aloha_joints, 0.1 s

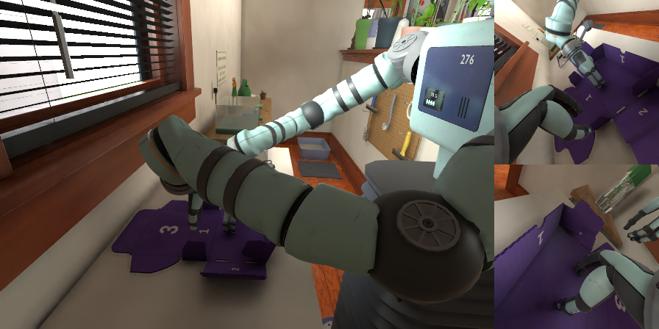R joints 52 28 -55 76 91 -61 -20, 495 -26 14, 0 1 -100, 22 97 1, 53, tips 13 5 104, 17 71 105, 4 70 104. L joints 57 34 -38 72 105 -87 -25, 559 117 119, 3 4 -100, -15 99 4, 24, tips 13 -21 105, 17 -57 105, 3 -58 105. Torso joints 258. Base. Camera 433 537 424, 6 -92 -40, -100 -8 2
[0.990, 0.591, -0.655, 1.249, 1.836, -1.516, -0.441, 0.30, 0.013, -0.021, 0.105, 0.017, -0.057, 0.105, 0.003, -0.058, 0.105, 0.900, 0.497, -0.963, 1.322, 1.582, -1.057, -0.345, 0.66, 0.013, 0.005, 0.104, 0.017, 0.071, 0.105, 0.004, 0.070, 0.104, 0.258, 0.000, 0.000, 0.000]

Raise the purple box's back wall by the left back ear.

[1.037, 0.524, -0.684, 1.117, 1.831, -1.548, -0.533, 0.33, 0.013, -0.020, 0.105, 0.018, -0.059, 0.105, 0.003, -0.058, 0.105, 0.887, 0.480, -0.965, 1.283, 1.583, -1.043, -0.386, 0.66, 0.012, 0.007, 0.105, 0.017, 0.073, 0.106, 0.003, 0.073, 0.105, 0.257, 0.000, 0.000, 0.000]
